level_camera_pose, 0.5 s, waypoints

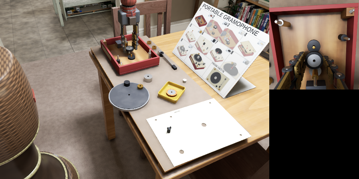R -26 554 983, 0 100 0, -91 0 -41, 44. Base. Camera 658, 0 65 76, 100 0 0
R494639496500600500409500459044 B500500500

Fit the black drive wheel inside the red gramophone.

R493639496500600500409500459034
